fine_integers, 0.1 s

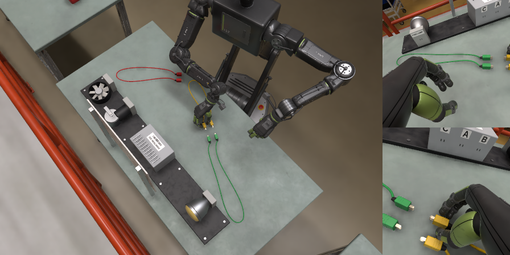R 483 82 21, 19 27 -95, 82 -58 0, 22, tips 15 28 124, 24 65 126, 6 66 125, -10 41 66, -21 39 60. L 421 332 159, -5 -32 -95, -99 12 1, 25, tips 15 -27 124, 23 -67 125, 6 -66 125, -10 -40 66, -21 -39 60. Base. Camera 1142 547 1787, -31 -26 -91, -58 81 -3
48260,8176,2120,-26251,-13575,-4368,2210,1516,2832,12429,2385,6533,12574,581,6551,12545,-978,4061,6596,-2143,3870,5968,42139,33181,15854,19038,-21544,3075,2478,1499,-2671,12429,2339,-6651,12526,605,-6646,12526,-989,-4022,6631,-2088,-3879,5979,0,0,0

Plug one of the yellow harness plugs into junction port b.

48250,8165,2134,-26253,-13572,-4363,1161,1516,3323,12428,2387,5844,12578,581,6058,12543,-981,4069,6586,-2122,3868,5957,42145,33192,15845,19011,-21558,3099,2448,1469,-2615,12437,2363,-6607,12549,603,-6654,12523,-1028,-4029,6637,-2129,-3864,6001,0,-2,-3
